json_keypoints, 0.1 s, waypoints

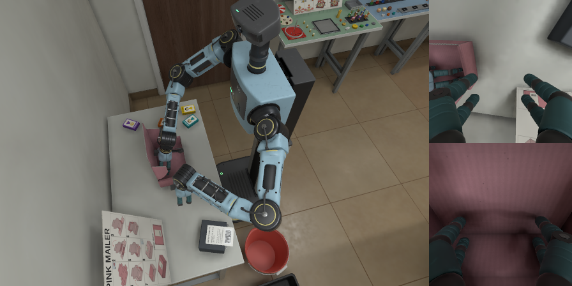R 496 3 826, 29 0 -96, 0 100 -1, 104, tips 19 -60 131, 19 60 131, -19 61 131, -19 -60 131. L 422 243 970, 15 -15 -98, 0 99 -15, 69, tips 19 43 131, 19 -43 131, -19 -43 131, -19 42 131. Base. Camera 375 667 2016, -12 -51 -85, -97 25 -1
{"right": {"points": [460.8, 3.7, 941.2, 496.5, -58.8, 826.9, 495.9, 65.2, 826.1], "thumb": [18.9, -60.0, 131.1], "index": [18.6, 60.2, 131.3], "middle": [-18.6, 60.6, 131.1], "ring": [-18.6, -60.3, 131.4]}, "left": {"points": [404.5, 260.8, 1087.8, 422.2, 287.4, 963.8, 422.2, 199.3, 977.0], "thumb": [18.8, 42.6, 130.8], "index": [18.6, -42.7, 130.9], "middle": [-18.6, -42.7, 131.2], "ring": [-18.6, 42.4, 130.9]}, "base": [0.0, 0.0, 0.000]}

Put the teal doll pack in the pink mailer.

{"right": {"points": [459.6, 3.3, 952.0, 495.2, -58.2, 837.7, 494.6, 63.9, 837.0], "thumb": [18.9, -57.0, 131.1], "index": [18.6, 57.8, 131.2], "middle": [-18.6, 57.6, 131.1], "ring": [-18.6, -57.7, 131.4]}, "left": {"points": [405.6, 260.7, 1087.4, 422.3, 286.9, 963.2, 422.9, 198.7, 976.8], "thumb": [18.8, 42.4, 130.7], "index": [18.6, -43.0, 130.9], "middle": [-18.6, -43.0, 131.2], "ring": [-18.6, 42.7, 130.9]}, "base": [-0.3, -0.1, 0.000]}
